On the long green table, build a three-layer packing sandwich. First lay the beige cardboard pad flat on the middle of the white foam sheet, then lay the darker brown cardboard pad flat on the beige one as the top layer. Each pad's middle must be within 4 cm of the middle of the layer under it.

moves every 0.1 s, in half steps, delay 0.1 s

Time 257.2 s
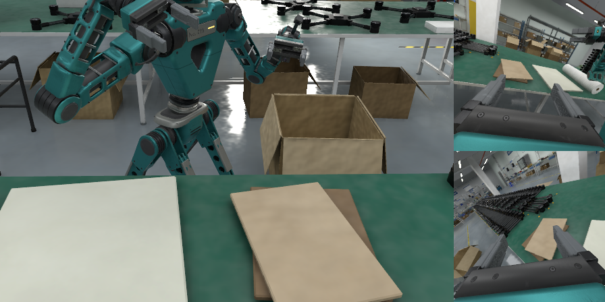C530 R477556472580529447440530426094e397602486 L547597566483507402402487516094e533643669

hold
R500512491499500497500
R501530476500500491500
R505550458502500487500
R510568447503500486500
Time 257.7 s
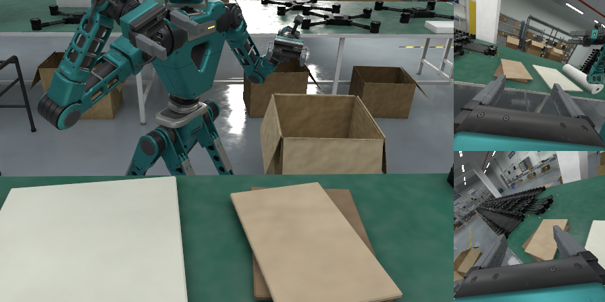C530 R477560468581526447442532426094e396607489 L547597566483507402402487516094e533643669

R517578442503504486500
R525582439502508487500
R535582442504512493500
R541580444506514496500
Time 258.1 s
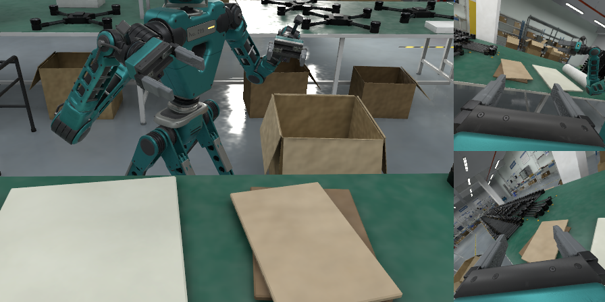C530 R482577455581519445442539429094e396625501 L547597566484507402402487516094e533643669

R546580447507518499500
R553580450508520502500
R559576453509522504500e539510475
R562574455510524507500e555512465
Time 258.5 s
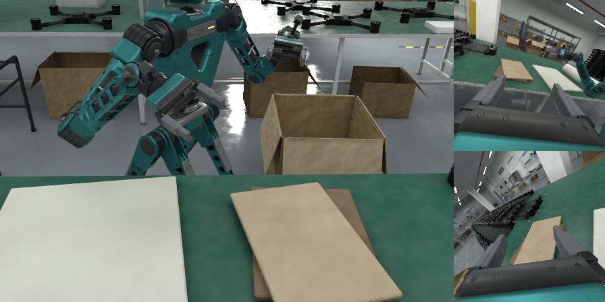C530 R493595444573522435433543439094e399629503 L547597566484507402402487515094e533643669

R565572458513526509500e567508459
R567572459514528512500e581506457
R568568462514528516500e595508460
R568564466516528517500e609510469
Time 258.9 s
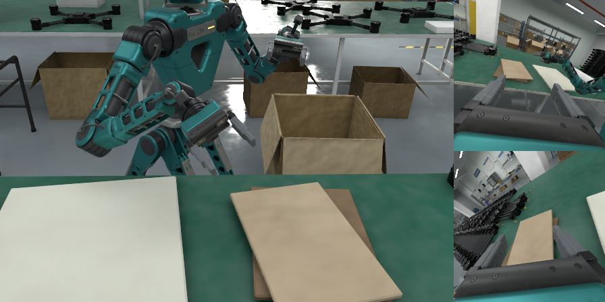C530 R508612435557534425420542458094e414631495 L547597566484507402402487515094e533643669

R566558470518528518500e616506477
R564554474518528518500
R560548478519526520500
R558544482521524521500
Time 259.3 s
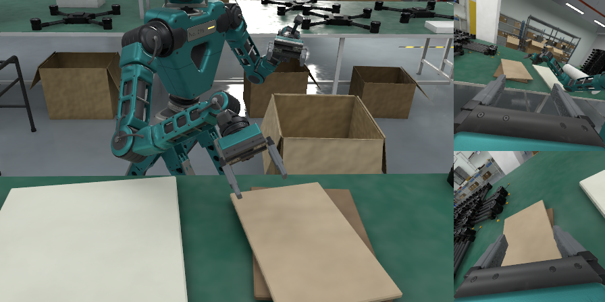C530 R523625429535551422408534481094e438633490 L547597566484507402402487515094e533643669

R554542484522522520500
R551540487522522520500
R546536489523520520500
R542532492526516519500
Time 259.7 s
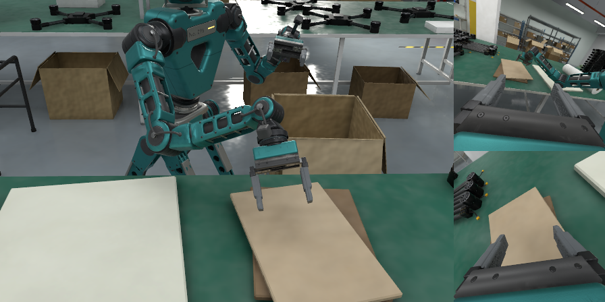C530 R535634426513567427402520501094e462628489 L547597566484507402402487515094e533643669

R537528493527514518500
R529522496527512518500
R520516496524508514500
R510512498518504509500
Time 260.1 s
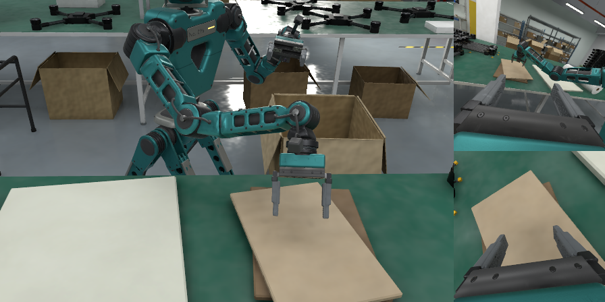C530 R542640424495581442401504514094e481615491 L547597566484507402402487515094e533643669

R504508500511502505500
hold
hold
hold
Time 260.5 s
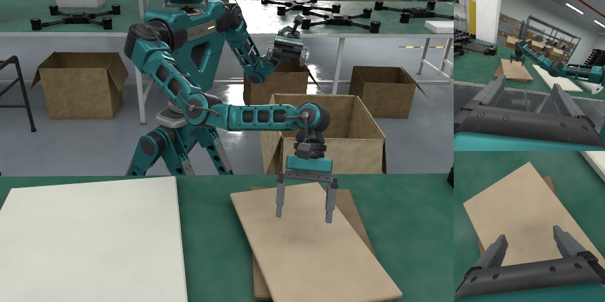C530 R544641424492585448401500515094e487608492 L547597566484507402402487516094e533643669

hold
R498516499
R498532499
R498536499
R500528500
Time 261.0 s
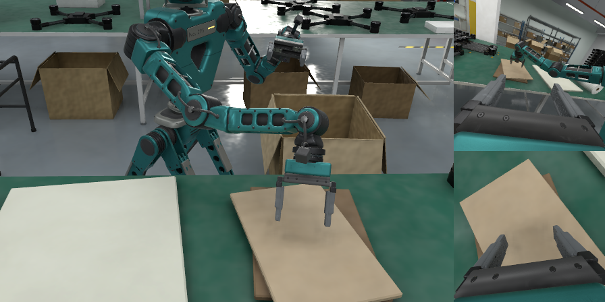C530 R543644424492585448401500516094e486610492 L547597566483507402402487516094e533643669

R500522500
R500518500
R499512502
hold
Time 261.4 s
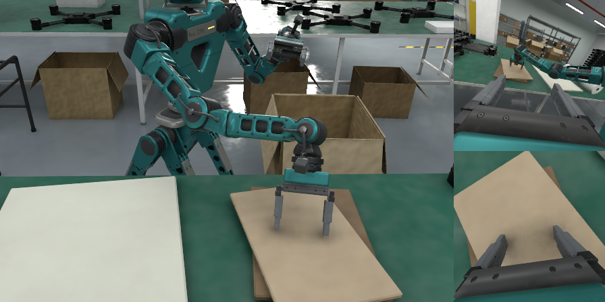C530 R543650424492585448401500515094e486611492 L547597566483507402402487516094e533643669

hold
R503510517500498500500
R504516538498494499500
R508516562497492501500
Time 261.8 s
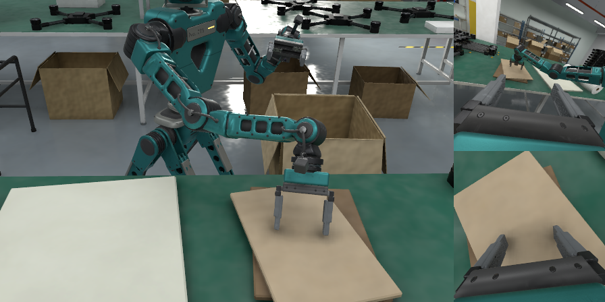C530 R543649425492584447401500515094e485613493 L547597566483507402402487516094e533643669

R510516576497490501500
R511516586497488501500
R510516589497486501500
R511516592498486499500e486548533
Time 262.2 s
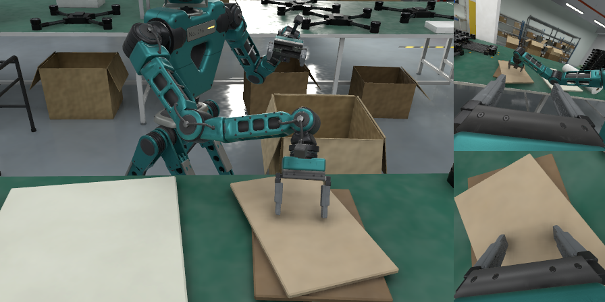C530 R545649440496582442400500507094e481623497 L547597566483507402402487516094e533643669

R511516590500488500500
R511516586500488500500
R510516580498488499500
R508516562500492500500
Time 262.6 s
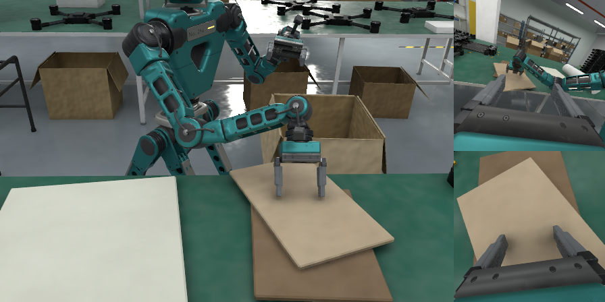C530 R548649459502579439400500498094e479631503 L547597566483507402402487516094e533643669

R506514543501494498500
R504496529501500494500
R502478519498506486493
R502466519494510477500
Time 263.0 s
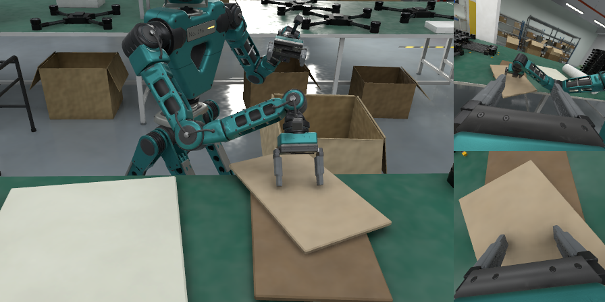C530 R549649469505578437400501494094e478634506 L547597566483507402402487516094e533643669

R499470529491512473484
R501478538489514472500
R502484541490514471488
R500486540488514470500
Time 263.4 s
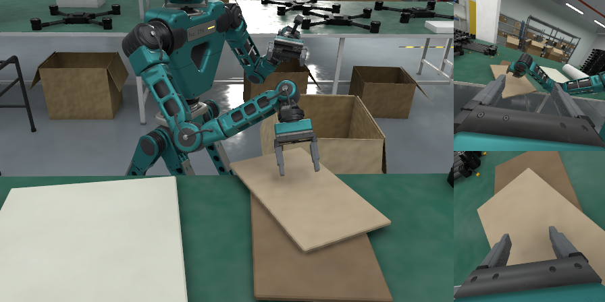C530 R549643475514572431402520502078e476637509 L547597566483507402402487516094e533643669

R499490539487514471491
R500492540487514471500
R500490540488514470494
R500490540488514470500
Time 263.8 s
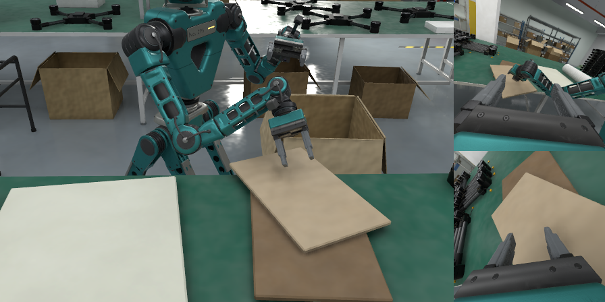C530 R549640484521561423410542509060e474642514 L547597566483507402402487516094e533643669

R500492540489514472496
R500494540489514472500e493520546
R498496541487514471500e489524559
R498496541487514471500e489522559
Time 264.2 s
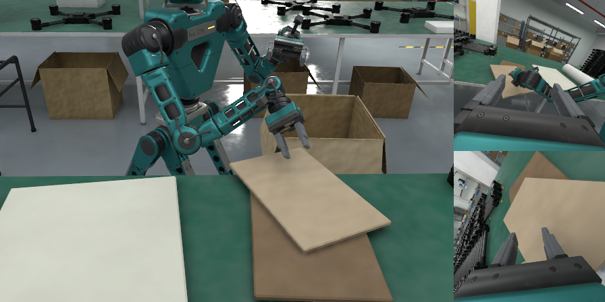C530 R549638493525549416423562513050e472645522 L547597566483507402402487516094e533643669

R497496538487514471497e491518556
R498498541487514471500e493514546
R498500546488512470500
R496504545490514471500
